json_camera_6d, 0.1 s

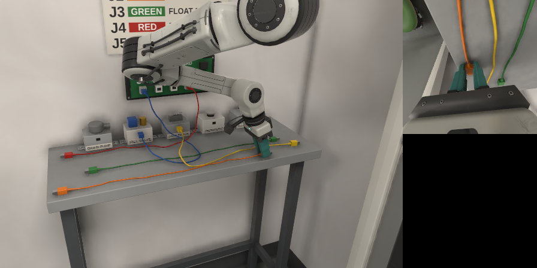R 204 58 1093, 30 80 51, -38 -40 84, 19. Base. Camera 1371, 2 -91 -42
{"arm": {"position": [0.204, 0.058, 1.093], "rotation": [-0.875, 0.447, -0.184, -0.378, -0.395, 0.837], "gripper": 0.019}, "base": [0.000, 0.000, 0.000]}

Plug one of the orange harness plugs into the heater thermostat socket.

{"arm": {"position": [0.204, 0.057, 1.093], "rotation": [-0.875, 0.447, -0.184, -0.378, -0.396, 0.837], "gripper": 0.000}, "base": [0.000, 0.000, 0.000]}
